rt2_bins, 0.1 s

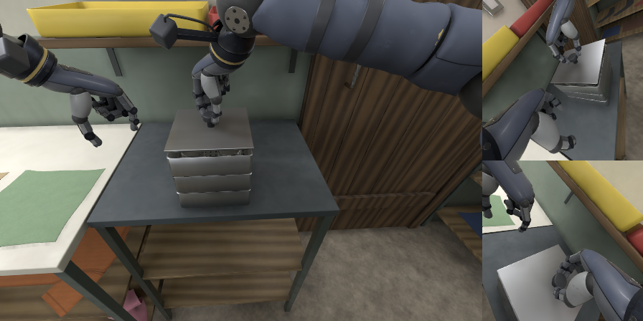R 543 65 208, 0 2 -100, 85 52 1, 23, tips 14 28 124, 23 66 125, 6 65 125, -10 43 56, -22 41 51. L 497 249 193, 0 0 -100, -75 66 0, 38, tips 15 -11 124, 15 -83 126, 6 -44 74, -10 -40 66, -21 -39 59. Base. Head 0 40. Camera 136 0 422, 77 0 -64, 0 -100 0

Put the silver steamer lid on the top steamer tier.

0 128 128 126 128 128 128 233 128 128 128 128 128 128 128 128 128 128 128 128 128 128 128 128 128 128 128 128 128 154 128 128 128 128 128 128 128 128 128 128 128 128 128 128 128 128 128 128 128 128
